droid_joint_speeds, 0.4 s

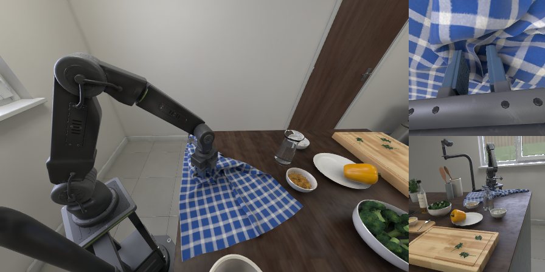R joints 21 22 112 0 46 70, 351 -189 44, 0 0 -100, 100 -1 0, 26. Camera 83 -440 492, 59 55 -59, 69 -73 0

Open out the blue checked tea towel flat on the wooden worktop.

[0.00, 0.08, 0.04, 0.00, -0.12, 0.00, 0.72]
